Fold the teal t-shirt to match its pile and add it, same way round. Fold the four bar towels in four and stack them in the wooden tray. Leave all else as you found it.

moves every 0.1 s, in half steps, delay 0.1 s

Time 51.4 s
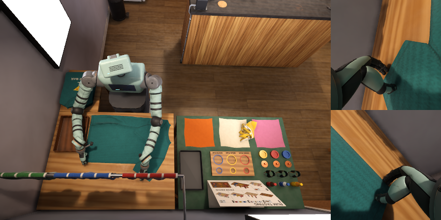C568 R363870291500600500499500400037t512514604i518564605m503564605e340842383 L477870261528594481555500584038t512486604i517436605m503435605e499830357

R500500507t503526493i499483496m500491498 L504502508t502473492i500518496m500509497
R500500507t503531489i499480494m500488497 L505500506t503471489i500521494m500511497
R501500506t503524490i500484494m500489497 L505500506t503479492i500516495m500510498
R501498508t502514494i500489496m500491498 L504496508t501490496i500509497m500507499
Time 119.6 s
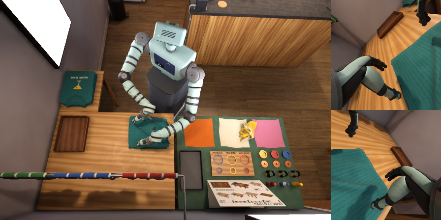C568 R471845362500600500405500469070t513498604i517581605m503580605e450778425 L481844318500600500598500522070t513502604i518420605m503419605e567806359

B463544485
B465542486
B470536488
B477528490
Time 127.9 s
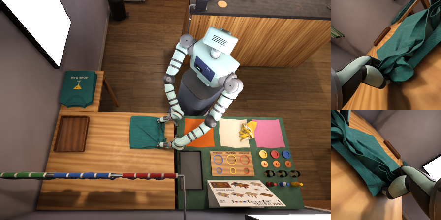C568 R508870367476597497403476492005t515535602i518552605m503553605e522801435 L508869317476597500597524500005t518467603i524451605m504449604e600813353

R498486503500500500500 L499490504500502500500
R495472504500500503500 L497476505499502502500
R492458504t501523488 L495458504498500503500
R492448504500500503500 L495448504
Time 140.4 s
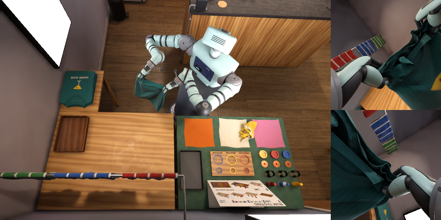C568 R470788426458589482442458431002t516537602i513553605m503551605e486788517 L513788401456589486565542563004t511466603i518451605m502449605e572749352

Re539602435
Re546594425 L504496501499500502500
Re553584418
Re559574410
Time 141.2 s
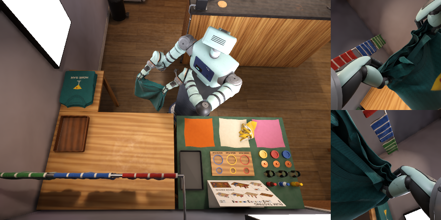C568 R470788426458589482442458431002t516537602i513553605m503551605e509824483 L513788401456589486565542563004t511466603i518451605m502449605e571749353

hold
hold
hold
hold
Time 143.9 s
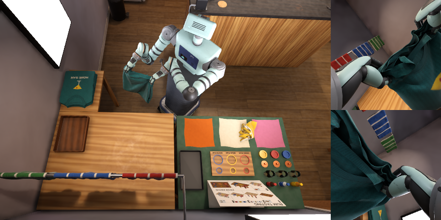C568 R443788443459589478448458426002t517537602i513553605m503551605e478825499 L488788422457589482558542569004t511466603i518451605m502449605e550749379

B506436521
Rm501490496 B506435521
B506433521
B506430522
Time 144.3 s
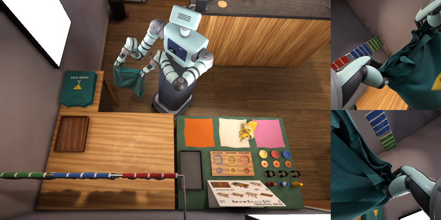C568 R423788452461589476453458422002t517537602i513553605m503551605e456825511 L469788434459589479554542573004t511466603i518451605m502449605e535749396

Rt500522488 B507429523
B507428524
B507428524
B507427523
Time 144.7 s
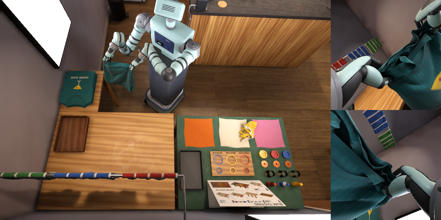C568 R401788462462589473459458419002t517537602i513553605m503550605e429825522 L448788447460589476549542576004t510466603i518451605m502449605e516749413

B507427523
B507428524
B507429523
B507430523
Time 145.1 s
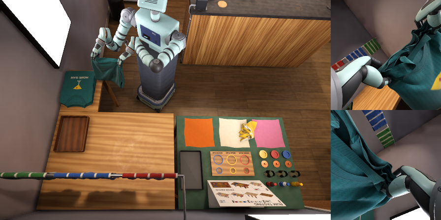C568 R377788470464589470465458416002t517537602i513553605m503550605e401825532 L426788459462589473543542580004t510466603i518451605m502448605e496749430

B507431522
B506433522
B506435521
B506437520
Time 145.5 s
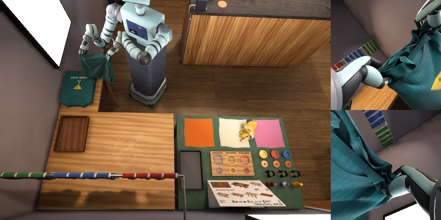C568 R352788476467589467471458414001t518537602i513553605m503550605e368825541 L401788469465589470537542583004t510466603i518451605m502448605e471749447

B506440519
B505443519
B505447517
Rt499522488 B504451516
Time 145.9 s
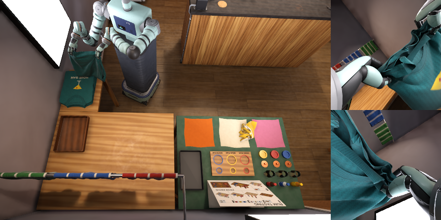C568 R334788479469589466476458413001t518537602i513553605m503550605e350825544 L383788475466589468532542585004t510466603i518451605m502448605e458749455

B504455515
B504459513
B503463512
B502467511
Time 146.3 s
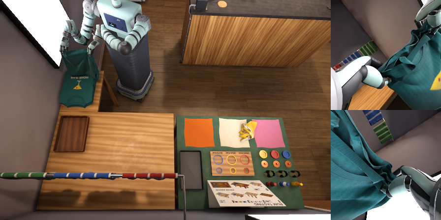C568 R319788482470589464480458412001t518538602i513553605m503550605e331825547 L368788479468589467528542586004t510466603i518451605m502448605e443749463

B502472509
B502477507
B502482506
B501488504
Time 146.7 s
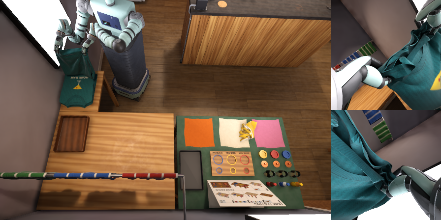C568 R309788483471589463483458411001t518538602i513553605m503550605e320825549 L358788482469589466526542587004t509466603i518451605m502448605e434749468

B501493502
hold
hold
hold
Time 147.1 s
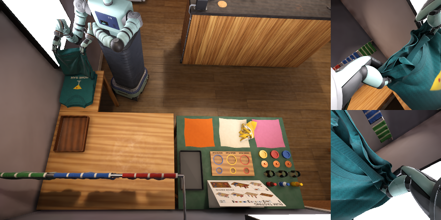C568 R306788483472589463483458411001t518538602i513553605m503550605e316825549 L356788482469589466525542587004t509466603i518451605m502448605e431749469

hold
hold
hold
hold
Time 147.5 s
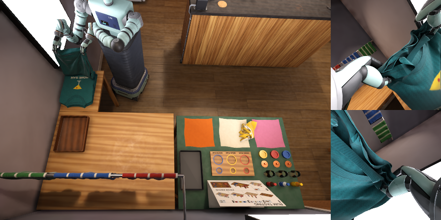C568 R307788483472589463483458411001t518538602i513553605m503550605e316825549 L356788482469589466525542587004t509466603i518451605m502448605e431749469

hold
hold
hold
hold
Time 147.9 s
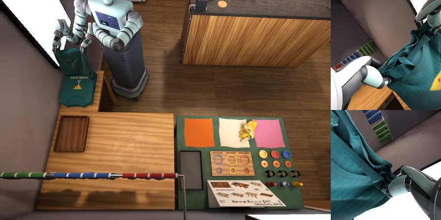C568 R307788483472589463483458411001t518538602i513553605m503550605e316825549 L356788482469589466525542587004t509466603i518451605m502448605e431749469

hold
hold
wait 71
R495498507503500500500 L496498509503500500500
R489500512506500499500 L488500516506500499500
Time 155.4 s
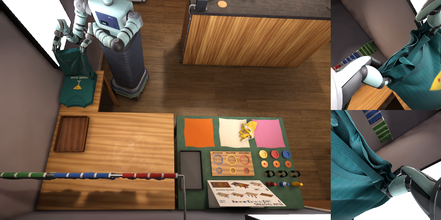C568 R307788483472589463483458411001t518538602i513553605m503550605e316825549 L356788482469589466525542587004t509466603i518451605m502448605e431749469

R481504516508500499500 L481504521508500499500
R476508520511502498500 L475508524510500497500
R477512518511502498500 L478512524511500498500
R481514516511500498500 L483514520511500498500
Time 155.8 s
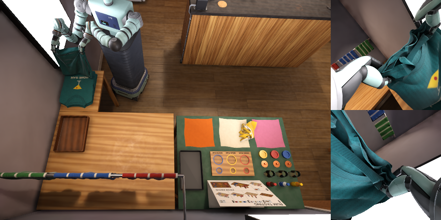C568 R302790486473591470482465408001t518538602i513553605m503550605e315825550 L351791487471592472526536590004t509466603i518451605m502448605e425750471

R486520512511500498500 L487520515511500498500
R490524510510502497500 L491524513508500499500
R493528510508502499500 L493530510508500499500
R494532508508500499500 L495532507508500499500
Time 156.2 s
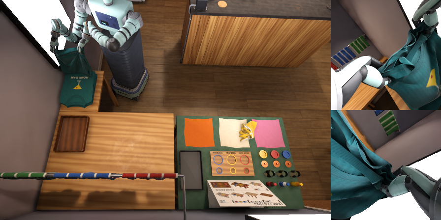C568 R299795488475594476481471406001t519537602i513553605m503549605e315826552 L348795490472594478526529592004t509466603i518451605m502448605e422753472

R495534504507500500500m501491496 L498532503506500499500
R496532499504500501500 L498530499504500498500
R495530494503500500500i504478491 L500528493503500500500
R495530489 L499528487503500500500e511536495
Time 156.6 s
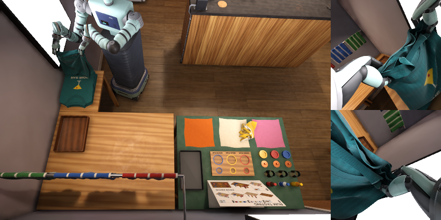C568 R298803489475595481482476405001t519537602i513552605m503549605e315828557 L347803490474595483527524593004t509466603i518451605m502449605e422759472

R496530482503502500500 L500528483
R496528475 L499526477
R496526470503500500500t498523487 L501524471503500500500
R495524469 L500524468
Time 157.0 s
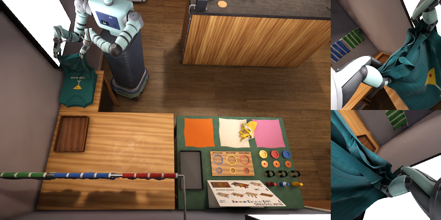C568 R298809485475595483481478404000t519537602i513552605m503548604e316829559 L347809486474595484527523594004t509466603i518451605m502449605e424766471

R495520472 L500518473
R496514478 L499510480
L500504490
R495500497
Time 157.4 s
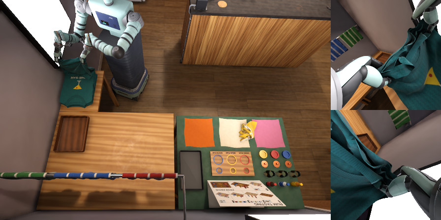C568 R298814479475596484482479404000t520537602i513552605m503547604e315829559 L347814480474596486527521594004t509466603i518451605m502449605e428769470

hold
hold
hold
L499498502
L496498502
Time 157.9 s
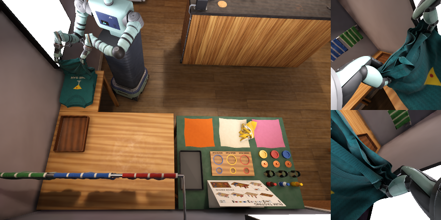C568 R298814479475596484482479404000t520537602i513552605m503547604e315829559 L347814479474596485527522594004t509466603i518451605m502449605e428769469

L493498503
hold
L499498502
hold
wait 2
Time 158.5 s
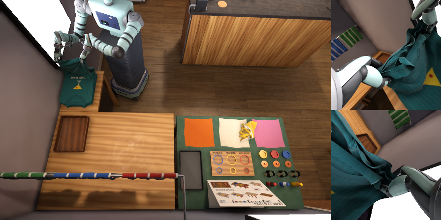C568 R298814479475596484482479404000t520537602i513552605m503547604e315829559 L346814479474596485527521594004t509466603i518451605m502449605e427770470

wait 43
R496496502
R497490505 L499490504
R495480507 L500480507
R497468510t498524487i503478490 L501470513
R498460513 L502460514
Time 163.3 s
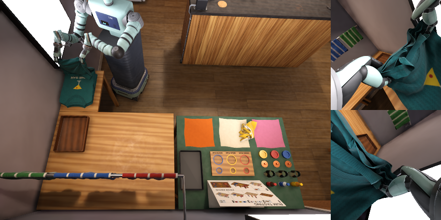C568 R298812479476596484482479404000t520537602i514552605m503548605e315829558 L346812480474596486527521594004t509466603i518451605m502449605e427768470

R498456513497502500500 L501456513
R499454509m500492496 L501458508497500500500
R499454504497500500500 L501458506
R500456503496500502500 L502458504497500500500
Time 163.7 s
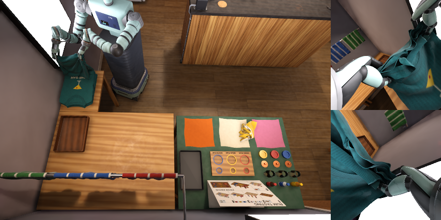C568 R298804481476595483482478404001t523536602i520552606m503547604e315826553 L347803482474595484527523594004t509466603i518451605m502449605e426763470

R500454503496502502500 L502458501496500502500
R500456503494502501500i497477490 L502458501496500502500
R500464503 L503466502497500500500
R500472503 L502476504497500500500
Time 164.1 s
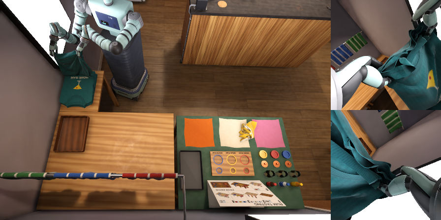C568 R298795481475595480481475405000t522537602i516552606m503547604e315822546 L347794482473595482527525593004t509466603i518451605m502449605e427756470

R500482503 L502486504
Rm501493496
hold
hold
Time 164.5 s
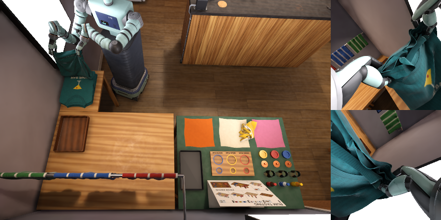C568 R298793481475595480481475405000t522537602i515552606m503546604e315822544 L347793482473594481527526593004t509466603i518451605m502449605e427755470

Rt496525486
hold
R502494501 L504496501
hold
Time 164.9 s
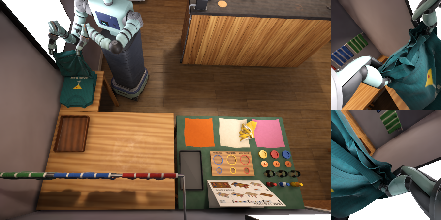C568 R298793481475595480481475405000t522537602i515552606m504546604e315822544 L347793482473594481527526593004t509466603i518451605m502449605e427755470

L503496502
L503496502
hold
hold
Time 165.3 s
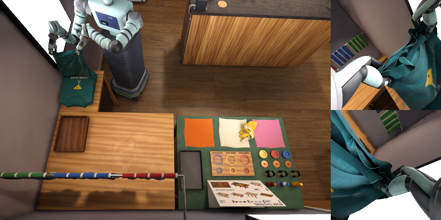C568 R298793481475595480481475405000t522537602i515552606m504546604e315821544 L347793482473594481527526593004t509466603i518451605m502449605e427755470

B496498500
B484494500
B470490500
R502492518497500500500 B462487500
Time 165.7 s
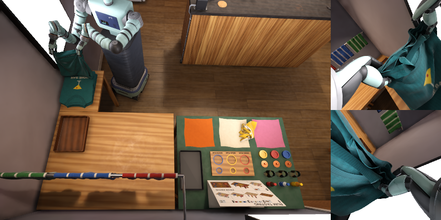C568 R298794483475595480481475405000t522537602i515552606m503546604e315821547 L347794484473595482527525593004t509466603i518451605m502449605e427755473

Rt495522489i501479491 B464487500
R500494510t494517492i502483493m500496497 B475491500
Rt494518492i499482493m500495497
Rt492520491m500493497
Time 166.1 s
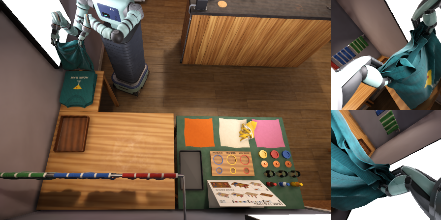C568 R298791504475594478481473406001t524536603i521552606m503548605e316822563 L348791505473594480527527592004t509466603i518451605m502448605e427754488

Rt493522489i497480491
Rt494523489i497479491
Rt494523488m501492496
Rt493527486i492479490m501491495
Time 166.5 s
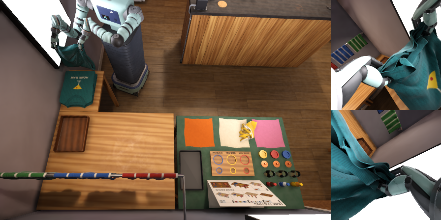C568 R298794497475595480481475405002t526535603i525551606m503548605e316821562 L348794498473595482527525593004t509466603i518451605m502449605e428755488

Rt492528485m501490495
Ri492478490
hold
Ri496476489
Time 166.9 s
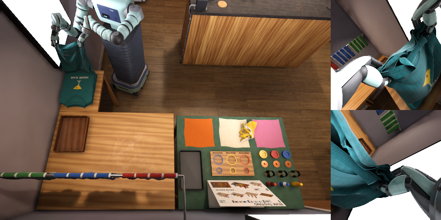C568 R298793500475594479481474405000t523536603i518552606m503546604e316822563 L348793501473594481527526593004t509466603i518451605m502449605e427755488

hold
hold
hold
hold
